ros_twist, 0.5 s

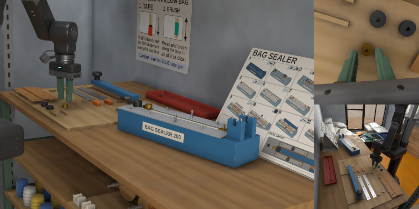R 495 114 49, 0 0 -100, -12 99 0, 28. Base. Camera -607 -1275 461, 73 64 -24, 67 -75 4

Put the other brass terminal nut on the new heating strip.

twist: {linear: {x: -0.001, y: -0.001, z: -0.038}, angular: {x: 0.00, y: 0.00, z: 0.00}}
gripper: {position: 0.000}
cmd_vel: {linear: {x: 0.000, y: 0.000}, angular: {z: 0.000}}
